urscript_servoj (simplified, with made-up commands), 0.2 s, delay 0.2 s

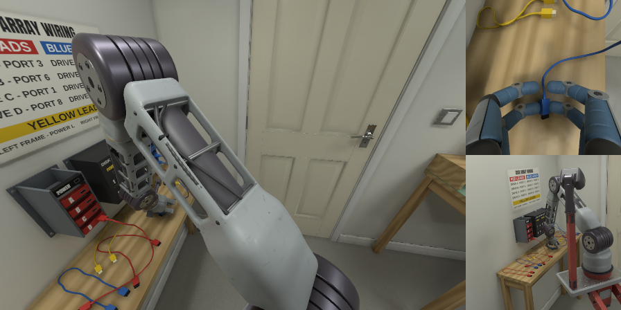R joints -13 42 116 -97 23 -123, 867 38 837, 45 -29 -84, -64 -76 -8, 10, tips 18 -13 131, 18 13 130, -18 16 133, -18 -13 130. Torso joints 419. Base. Camera 277 132 1414, 65 -56 -51, -65 -76 0
servoj([-0.2274, 0.7392, 2.0326, -1.6872, 0.3957, -2.1483])
rq_move(236)
set_thumb([0.018, -0.013, 0.131])
set_index([0.018, 0.013, 0.130])
set_middle([-0.018, 0.016, 0.133])
set_ring([-0.018, -0.013, 0.130])
set_torso([0.419])
set_base([0.000, 0.000, 0.0000])

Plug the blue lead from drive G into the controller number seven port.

servoj([-0.2740, 0.7562, 1.9290, -0.9742, 0.5575, -2.4637])
rq_move(235)
set_middle([-0.018, 0.007, 0.127])
set_ring([-0.018, -0.007, 0.128])
set_base([0.000, 0.000, -0.0002])
